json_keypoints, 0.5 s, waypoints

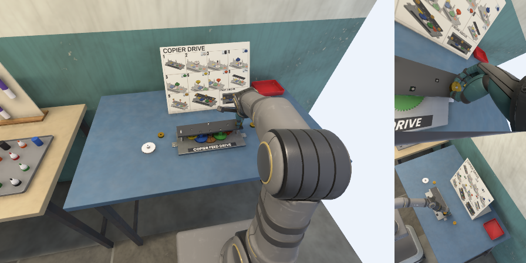R 504 -108 74, -1 1 -100, 85 -52 -1, 19, tips 13 23 104, 21 56 106, 5 55 105. Base. Head -9 47. Camera 19 145 574, 68 -11 -73, -16 -99 0
{"arm": {"points": [505.4, -109.0, 194.2, 487.4, -97.6, 74.5, 520.9, -118.2, 74.0], "thumb": [12.9, 23.3, 104.3], "index": [21.0, 55.7, 106.0], "middle": [4.9, 54.8, 104.9]}, "base": [0.0, 0.0, 0.000], "head": [-0.161, 0.814]}

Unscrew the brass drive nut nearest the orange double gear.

{"arm": {"points": [506.3, -109.5, 196.2, 494.1, -113.8, 76.3, 516.3, -104.2, 76.1], "thumb": [13.9, 40.4, 99.2], "index": [18.7, 43.2, 102.4], "middle": [4.9, 48.1, 102.5]}, "base": [-0.1, 0.2, 0.000]}
